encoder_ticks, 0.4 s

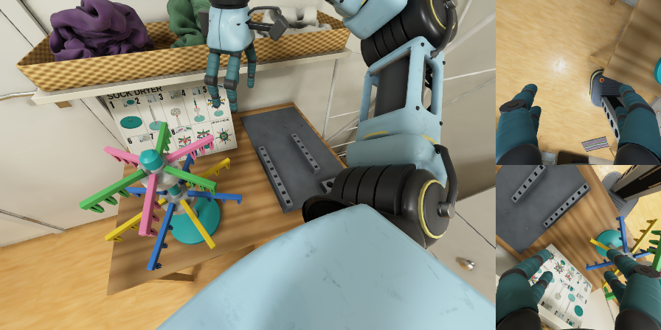R joints 129 56 -93 106 -59 110 114, 390 -228 380, -1 1 -100, -52 85 1, 79, tips 19 -47 131, 19 48 131, -19 48 131, -19 -48 131. L joints 23 102 -11 123 -74 94 -60, 354 378 237, 0 0 -100, 0 -100 0, 112, tips 19 66 131, 19 -66 131, -19 -66 131, -19 66 131. Torso joints 631. Base. Head -38 54. Camera 110 -45 572, 46 -36 -81, -62 -79 0
3512,2681,987,3252,1373,3305,3348,79,19,-47,131,19,48,131,-19,48,131,-19,-48,131,2309,3206,1923,3445,1205,3121,1365,112,19,66,131,19,-66,131,-19,-66,131,-19,66,131,631,0,0,2048,1616,2663

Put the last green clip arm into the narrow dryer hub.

3528,2696,959,3228,1354,3317,3300,79,19,-48,131,19,48,131,-19,48,131,-19,-48,131,2310,3206,1922,3445,1205,3120,1365,112,19,66,131,19,-66,131,-19,-66,131,-19,66,131,631,0,0,2048,1617,2663
